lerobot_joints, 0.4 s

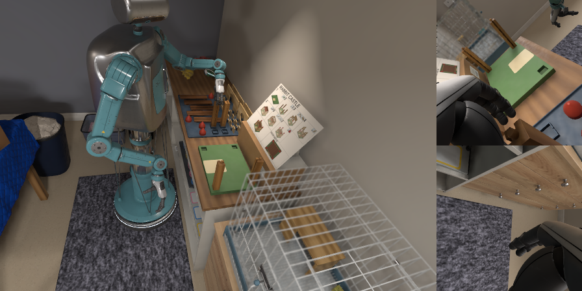R joints -22 22 -16 94 -15 -75 52, 156 -361 732, -53 -18 -83, 74 -57 -35, 96, tips 15 -12 123, 21 106 124, 4 106 125. L joints 26 44 -21 100 78 -81 -49, 427 256 1015, 0 0 -100, -29 96 0, 45, tips 15 -17 125, 21 -77 126, 4 -77 125. Torso joints 450. Base. Camera 373 -1065 1774, 7 76 -65, 99 4 15
{"right_j1.pos": -21.5, "right_j2.pos": 22.3, "right_j3.pos": -16.3, "right_j4.pos": 93.9, "right_j5.pos": -15.1, "right_j6.pos": -75.5, "right_j7.pos": 52.5, "right_grip.pos": 100, "right_thumb_x.pos": 15.1, "right_thumb_y.pos": -12.0, "right_thumb_z.pos": 123.1, "right_index_x.pos": 21.2, "right_index_y.pos": 105.6, "right_index_z.pos": 124.2, "right_middle_x.pos": 4.1, "right_middle_y.pos": 106.3, "right_middle_z.pos": 125.3, "left_j1.pos": 26.2, "left_j2.pos": 44.1, "left_j3.pos": -20.7, "left_j4.pos": 99.6, "left_j5.pos": 77.8, "left_j6.pos": -80.9, "left_j7.pos": -49.0, "left_grip.pos": 47, "left_thumb_x.pos": 14.8, "left_thumb_y.pos": -17.0, "left_thumb_z.pos": 124.6, "left_index_x.pos": 20.6, "left_index_y.pos": -76.6, "left_index_z.pos": 125.6, "left_middle_x.pos": 3.6, "left_middle_y.pos": -76.7, "left_middle_z.pos": 125.4, "t1.pos": 449.7, "forward.pos": 0.0, "left.pos": 0.0, "turn_left.pos": 0.0}

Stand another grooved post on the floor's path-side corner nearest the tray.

{"right_j1.pos": -21.5, "right_j2.pos": 22.2, "right_j3.pos": -16.3, "right_j4.pos": 93.9, "right_j5.pos": -15.1, "right_j6.pos": -75.5, "right_j7.pos": 52.5, "right_grip.pos": 100, "right_thumb_x.pos": 15.0, "right_thumb_y.pos": -12.0, "right_thumb_z.pos": 123.1, "right_index_x.pos": 21.2, "right_index_y.pos": 105.6, "right_index_z.pos": 124.3, "right_middle_x.pos": 4.0, "right_middle_y.pos": 106.3, "right_middle_z.pos": 125.3, "left_j1.pos": 24.5, "left_j2.pos": 43.0, "left_j3.pos": -21.5, "left_j4.pos": 97.0, "left_j5.pos": 76.6, "left_j6.pos": -78.3, "left_j7.pos": -52.0, "left_grip.pos": 47, "left_thumb_x.pos": 14.9, "left_thumb_y.pos": -17.1, "left_thumb_z.pos": 124.6, "left_index_x.pos": 20.6, "left_index_y.pos": -76.4, "left_index_z.pos": 125.5, "left_middle_x.pos": 3.7, "left_middle_y.pos": -77.2, "left_middle_z.pos": 125.3, "t1.pos": 449.7, "forward.pos": 0.1, "left.pos": -0.1, "turn_left.pos": 0.0}
